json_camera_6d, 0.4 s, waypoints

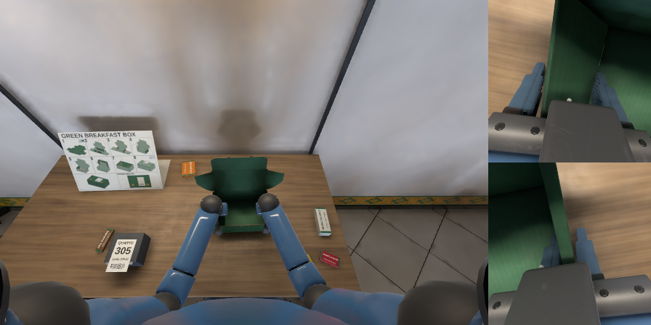R 109 223 914, 10 34 93, 99 -10 -7, 19. L -119 227 901, -2 34 94, 100 -3 3, 62. Base. Camera 880, 0 -62 -79
{"right": {"position": [0.109, 0.223, 0.914], "rotation": [-0.066, -0.934, 0.350, 0.993, -0.097, -0.071], "gripper": 0.019}, "left": {"position": [-0.119, 0.227, 0.901], "rotation": [-0.037, -0.939, 0.343, 0.999, -0.027, 0.034], "gripper": 0.062}, "base": [0.000, 0.000, 0.000]}

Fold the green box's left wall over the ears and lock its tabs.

{"right": {"position": [0.109, 0.226, 0.917], "rotation": [-0.069, -0.937, 0.343, 0.992, -0.102, -0.078], "gripper": 0.018}, "left": {"position": [-0.138, 0.230, 0.904], "rotation": [-0.010, -0.939, 0.343, 0.994, 0.027, 0.104], "gripper": 0.015}, "base": [0.000, 0.000, 0.001]}
